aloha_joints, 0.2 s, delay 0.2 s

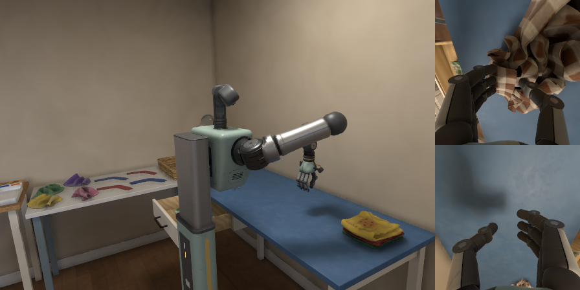R joints 114 33 -114 110 -72 15 -14, 497 -149 1002, 0 2 -100, -100 0 0, 35, tips 0 -27 145, 23 25 147, 0 26 147, -23 25 146. L joints 112 56 -142 77 -82 20 -90, 427 556 909, -35 8 -93, 91 -20 -36, 39, tips 0 29 145, 23 -28 146, 0 -28 147, -23 -28 147. Torso joints 752. Base. Camera -656 -1152 1559, 50 84 -21, 85 -52 -5
[1.953, 0.983, -2.485, 1.336, -1.424, 0.356, -1.568, 0.31, 0.000, 0.029, 0.145, 0.023, -0.028, 0.146, 0.000, -0.028, 0.147, -0.023, -0.028, 0.147, 1.990, 0.571, -1.986, 1.927, -1.259, 0.267, -0.241, 0.28, 0.000, -0.027, 0.145, 0.023, 0.025, 0.147, 0.000, 0.026, 0.147, -0.023, 0.025, 0.146, 0.752, 0.000, 0.000, 0.000]

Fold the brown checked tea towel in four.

[1.935, 0.982, -2.489, 1.311, -1.411, 0.358, -1.585, 0.32, 0.000, 0.029, 0.145, 0.023, -0.027, 0.146, 0.000, -0.028, 0.147, -0.023, -0.028, 0.147, 1.990, 0.571, -1.986, 1.927, -1.259, 0.267, -0.241, 0.28, 0.000, -0.027, 0.145, 0.023, 0.025, 0.147, 0.000, 0.026, 0.147, -0.023, 0.025, 0.146, 0.752, 0.000, 0.000, 0.000]
